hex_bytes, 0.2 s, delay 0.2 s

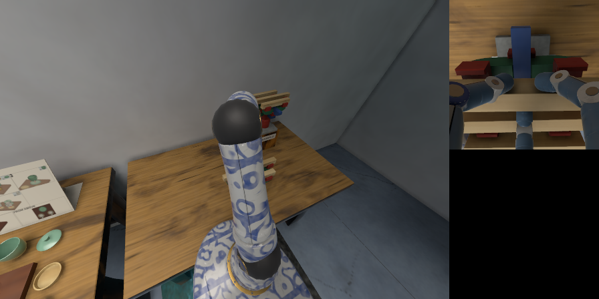R 101 555 519, 2 100 -2, 99 -2 -14, 29, tips 0 -21 146, 18 10 146, -22 13 148. Base. Head -24 45. Camera 803, 0 70 71, 100 0 0

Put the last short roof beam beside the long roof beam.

80B7FE83A800800800E6B800800800800800800800800800800800800800800
